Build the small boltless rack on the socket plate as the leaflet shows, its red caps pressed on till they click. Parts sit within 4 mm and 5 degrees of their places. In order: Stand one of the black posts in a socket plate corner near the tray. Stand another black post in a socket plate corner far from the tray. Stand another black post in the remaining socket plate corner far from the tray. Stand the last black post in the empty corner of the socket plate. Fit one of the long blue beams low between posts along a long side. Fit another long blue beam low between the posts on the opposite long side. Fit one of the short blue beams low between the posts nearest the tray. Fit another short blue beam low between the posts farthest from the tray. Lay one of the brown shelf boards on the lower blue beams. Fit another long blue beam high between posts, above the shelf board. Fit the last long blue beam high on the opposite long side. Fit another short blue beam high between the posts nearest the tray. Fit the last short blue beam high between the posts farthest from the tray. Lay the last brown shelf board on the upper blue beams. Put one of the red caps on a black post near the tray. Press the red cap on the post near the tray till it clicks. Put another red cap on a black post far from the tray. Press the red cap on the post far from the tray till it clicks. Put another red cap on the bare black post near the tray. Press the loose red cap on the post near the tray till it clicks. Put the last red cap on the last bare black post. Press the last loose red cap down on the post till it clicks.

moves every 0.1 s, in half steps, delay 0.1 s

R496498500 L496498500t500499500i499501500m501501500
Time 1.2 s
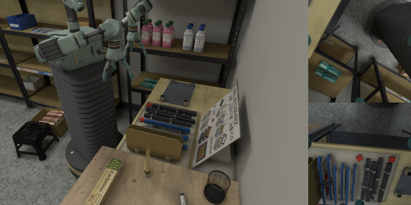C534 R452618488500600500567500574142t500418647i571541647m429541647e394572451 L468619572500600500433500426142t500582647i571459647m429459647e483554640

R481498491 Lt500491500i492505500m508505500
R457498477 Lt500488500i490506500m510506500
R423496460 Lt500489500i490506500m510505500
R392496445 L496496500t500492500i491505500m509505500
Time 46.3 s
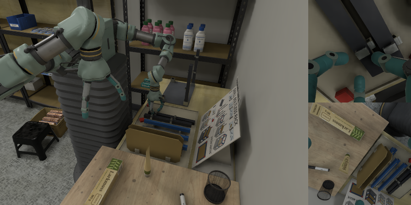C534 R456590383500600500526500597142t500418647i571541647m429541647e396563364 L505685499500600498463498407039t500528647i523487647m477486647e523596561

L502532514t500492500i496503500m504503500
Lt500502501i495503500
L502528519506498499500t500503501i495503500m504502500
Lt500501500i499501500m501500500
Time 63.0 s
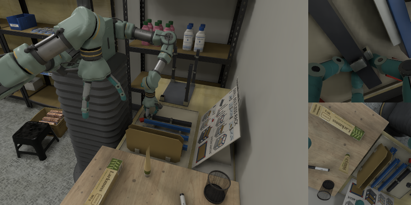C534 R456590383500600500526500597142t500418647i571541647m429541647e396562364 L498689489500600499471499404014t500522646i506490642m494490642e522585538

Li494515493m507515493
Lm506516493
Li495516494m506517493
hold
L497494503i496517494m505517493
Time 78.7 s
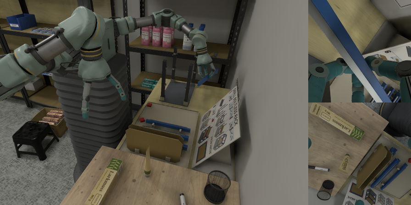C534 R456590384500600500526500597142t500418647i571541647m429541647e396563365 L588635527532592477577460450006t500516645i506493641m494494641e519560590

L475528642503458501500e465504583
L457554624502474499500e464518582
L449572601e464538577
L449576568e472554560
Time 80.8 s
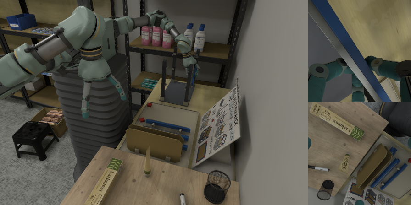C534 R456590384500600500526500597142t500418647i571541647m429541647e396563365 L574653560537592491589462476006t500516645i506493641m494494641e508569613

L484498509500512500500
L483498505500512500500
L486500504500510500500
L492500501
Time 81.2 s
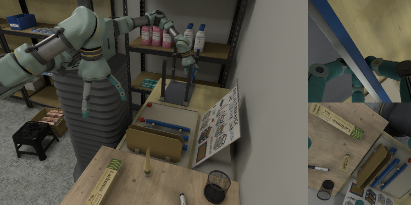C534 R456590384500600500526500597142t500418647i571541647m429541647e396563364 L571654562536592488588462471006t500516645i506494641m494494641e506569616

L496504500
L497506499
L497510499
L500510500
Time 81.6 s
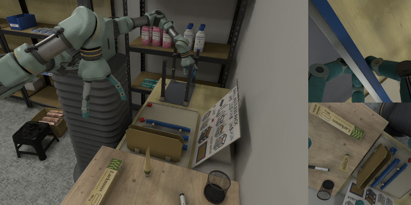C534 R456590384500600500526500597142t500418647i571541647m429541647e396563365 L571655561536592488587462469006t500516645i506493641m494494641e506570615

L500510500
L500508500
L500508500
hold
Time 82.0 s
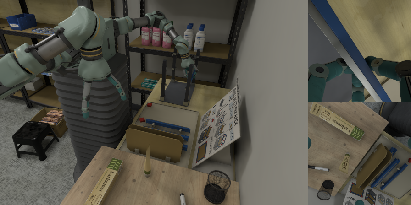C534 R456590384500600500526500597142t500418647i571541647m429541647e396563365 L571657561536592488587462469006t500516645i506493641m494493641e507571615

hold
hold
hold
L498502501t500485492i490509492m511509492
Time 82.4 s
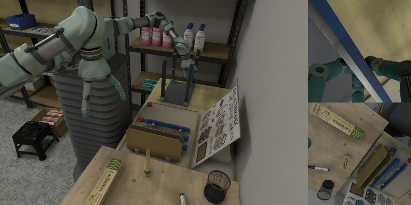C534 R456590384500600500526500597142t500418647i571541647m429541647e396563365 L571658561536592488587462469006t500516645i506494641m494494641e507571615

Lt500496497i501502499m499503499
Lt500509501i515494504m485494504
Lt500513502i520491506m479491506
Lt500514502i522490506m478490506
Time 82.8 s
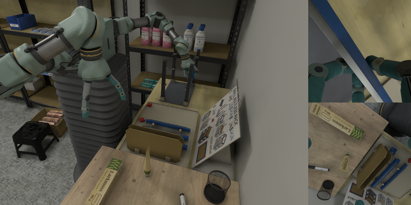C534 R456590384500600500526500597142t500418647i571541647m429541647e396563365 L571658561536592488587462469017t500521645i512491643m489492643e507572614

Lt500508501i513494503m487494503
Li504498500m496498500
Lt500499500
Lt500499500
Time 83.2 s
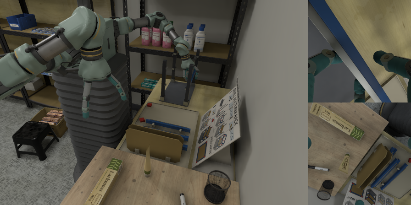C534 R456590384500600500526500597142t500418647i571541647m429541647e396563365 L571659561536592488587462469047t500531647i527484647m473484647e507572614

hold
hold
hold
L486474504
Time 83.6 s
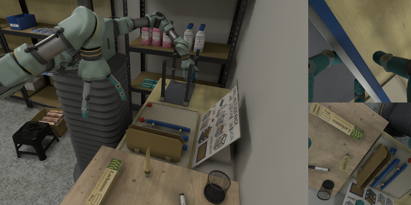C534 R456590384500600500526500597142t500418647i571541647m429541647e396563364 L571658561536592488587462469045t500530647i527484646m473485646e507572614

L475448507
L469416509e471470533
L472398510e470466531
L482380508
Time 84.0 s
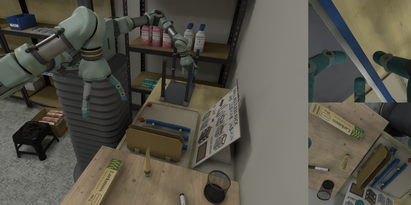C534 R456590384500600500526500597142t500418647i571541647m429541647e396563365 L568649562536592488587462469045t500530647i527484646m473485646e502567620

L491370504
L496366502
L500364500
L498364501
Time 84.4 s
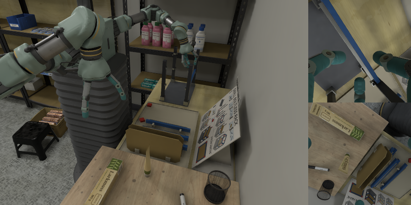C534 R456590384500600500526500597142t500418647i571541647m429541647e396563364 L566626563536592488587462469045t500530647i527484646m473485646e498558622

L498368501e491440489
L496388502
L496412502
L496448502
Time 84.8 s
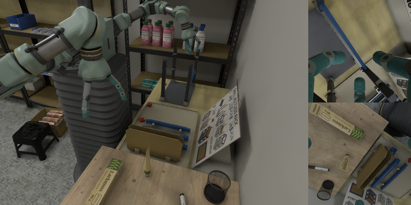C534 R456590384500600500526500597142t500418647i571541647m429541647e396563365 L566604563536592488587462469045t500530647i527484646m473485646e496549621

hold
hold
hold
hold
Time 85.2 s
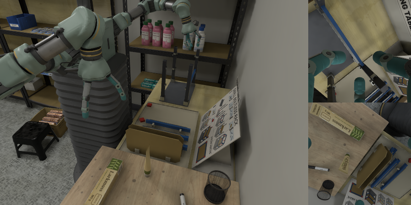C534 R456590384500600500526500597142t500418647i571541647m429541647e396563364 L566600563536592488587462469045t500530647i527484646m473485646e496548621

hold
hold
B498497497
B491487490
B481473480
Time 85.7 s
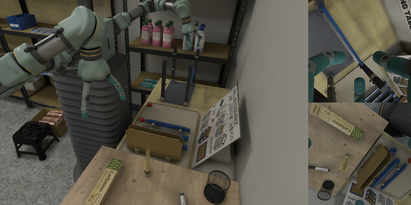C534 R454590383499600500527500596142t500418647i571541647m429541647e393563363 L566601561536593487587462468045t500530647i527484646m473485646e495548619

L488490492 B472462471
B468456466
B468456466
B473462471
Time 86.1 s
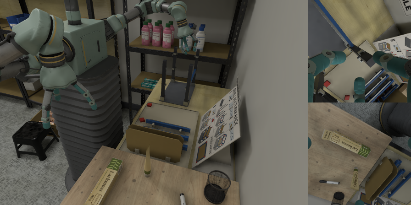C534 R424590365500600501536499593142t500418647i571541647m429541647e363564353 L552599532535592484583462461045t500530647i527484646m473485646e488547598

B481474479
B491488490
hold
hold
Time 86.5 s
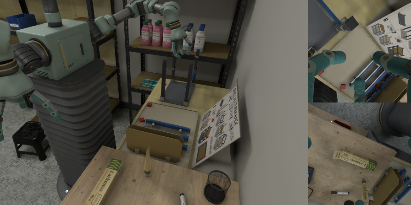C534 R412590360500600500539500592142t500418647i571541647m429541647e353562349 L546600522534592483582462458045t500530647i527484646m473485646e485548590

hold
hold
hold
hold
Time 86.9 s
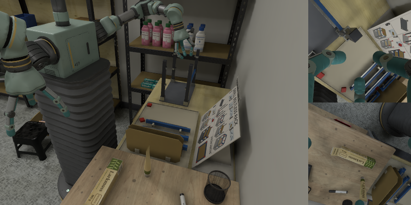C534 R414590361499600500539500592142t500418647i571541647m429541647e352563350 L548600524534593483582462458045t500530647i527484646m473485646e485548590

hold
hold
hold
hold
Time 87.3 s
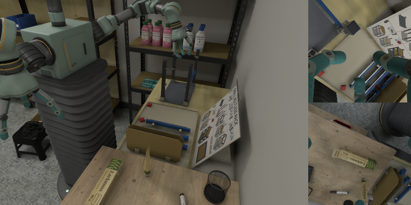C534 R413590360500600500539500592142t500418647i571541647m429541647e352563349 L547600523534592483582462458045t500530647i527484646m473485646e485548590

hold
L490506483502488510500t500498500i498501500m502501500
L482520460505474522500t500494498i494504498m507504498
L476550430507460532500t500498500i498501500m502501500
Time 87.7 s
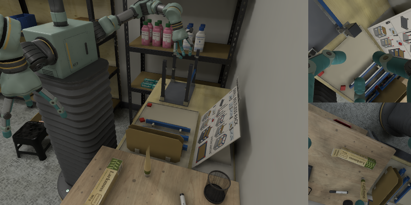C534 R413590361500600500539500592142t500418647i571541647m429541647e352563349 L546602521530594486587467463041t500528646i525485646m475486646e487546586

L474578411509452535500t500493498i492505497m508505497
L470598397505444537500t500502501i502499501m498499501
L468602394503438536500i502499501
L461598393499430533500
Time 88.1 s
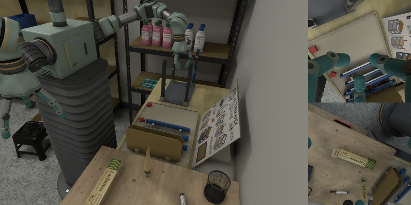C534 R414590360500600500539500592142t500418647i571541647m429541647e352563349 L541618503511599497599489493037t500527646i523487646m477487646e498549566

L459594392497424532500
L456588390494416531500
L457586388491410530500
L455582384487404525500
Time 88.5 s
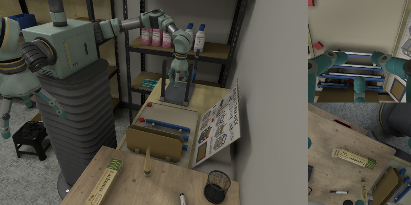C534 R413590360500600500539500592142t500418647i571541647m429541647e352563349 L534632486494600496593507535040t500528647i524486646m476486646e504558552

L454580382486402522500e512578438
L453576385482402519500
L452574388482408514500
L451574390484426509500
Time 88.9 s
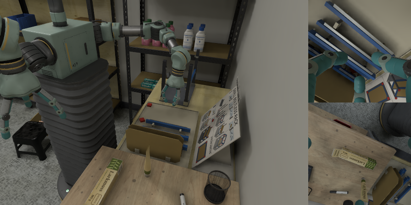C534 R414590360500600500539500592142t500418647i571541647m429541647e352563349 L525649461488597479550524583040t500528647i524486646m475486646e507575538

L454574396489448505500
L463568416493472503500
L475560443
L488538473
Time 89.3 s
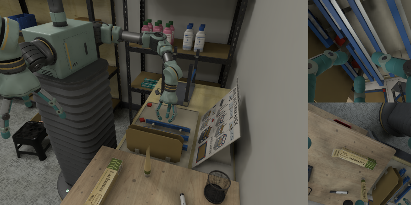C534 R413590360500600500539500592142t500418647i571541647m429541647e352563349 L519662444491596472529529591040t500528647i524486646m475486646e506586527

hold
hold
hold
hold
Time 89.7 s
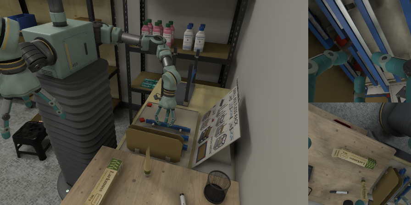C534 R414590360500600500539500592142t500418647i571541647m429541647e352563349 L518664443491595472529530591040t500528647i524486646m475486646e506588526

L496516500
L495536493501500497500
L493552490
L495550489
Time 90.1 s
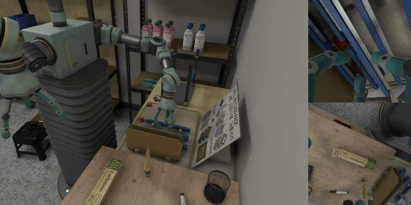C534 R413590360500600500539500592142t500418647i571541647m429541647e352563349 L518670442492596472529529591040t500528647i524486646m475486646e505591523

L493546490
L493542490
L496528495
hold
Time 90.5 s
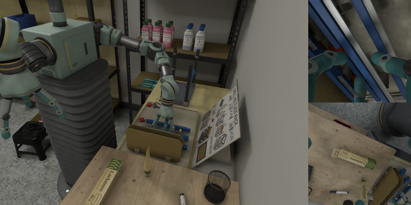C534 R414590360500600500539500592142t500418647i571541647m429541647e352563349 L517677440492596472529529591040t500528647i524486646m475486646e504595521

hold
Lt500496500i497502500m503502500
Lt500488500i490506500m510506500
hold
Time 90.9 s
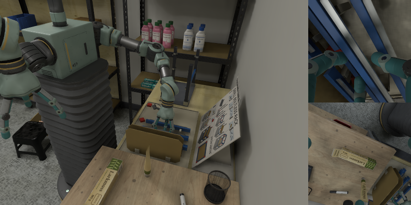C534 R413590360500600500539500592142t500418647i571541647m429541647e352563349 L517678440492596472529529591034t500524647i522487647m478488647e503597520

Lt500497499i496502499m505502499
Lt500492496i489506494m511506494
Lt500485491i481511487m519511487
Lt500481490i478513485m522513485
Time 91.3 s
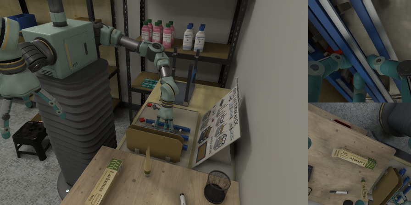C534 R414590360500600500539500592142t500418647i571541647m429541647e352563349 L517678440492596472529529591014t500518645i511491643m489492643e503597520

Li484512488m516512488
Lt500482491i487512490m513512490
hold
hold
L500468509
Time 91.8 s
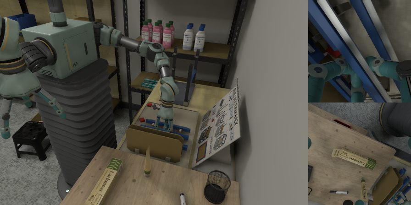C534 R414590360500600500539500592142t500418647i571541647m429541647e352563349 L517678440492596472529529591008t500516644i506492641m494492641e503597520

L503440516
L504404524500506500500
L501386528499514503500
L499368538499524503500
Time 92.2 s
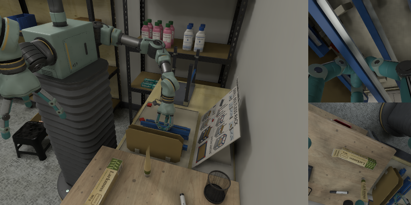C534 R414590360500600500539500592142t500418647i571541647m429541647e352563349 L518668442491596473531529591008t500516644i506491641m494491641e506588525

L495362553500532504500
L492362571500540504500
L489370588500544504500
L487382604498546505500
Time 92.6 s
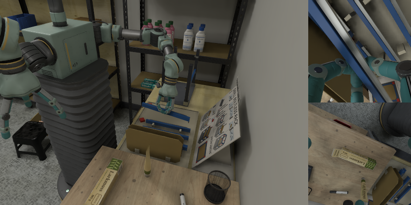C534 R414590360500600500539500592142t500418647i571541647m429541647e352563349 L517647450485595474545530584008t500516644i506491641m494491641e507576532

L486394616498548505500
L486404626498548505500
L486412631499548503500
L486422637499546503500
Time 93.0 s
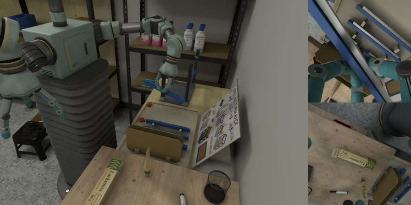C534 R414590360500600500539500592142t500418647i571541647m429541647e352563349 L514625472475595479568532565008t500516644i506491641m494491641e505562553

L486432642499546503500
L486440646499546503500
L487448648498546501500e456462594
L488456652499546498500
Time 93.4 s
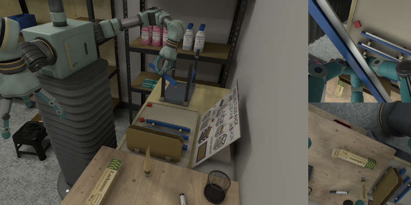C534 R414590360500600500539500592142t500418647i571541647m429541647e352563349 L512613497470594486584534543008t500516644i506491641m494491641e498555571

L489464654499546498500
L490474655499544498500
L493484656499544498500
L495496657501542497500
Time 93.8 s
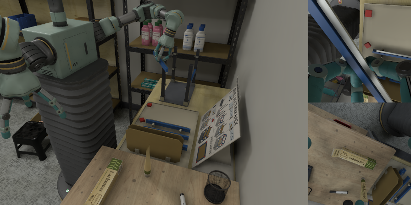C534 R414590360500600500539500592142t500418647i571541647m429541647e352563349 L510607524468594493593533518008t500516644i506491641m494491641e488552589

L499508656501542497500
L503524654503542497500
L507538650502542495500e450538564
L517560641502540495500e458550554
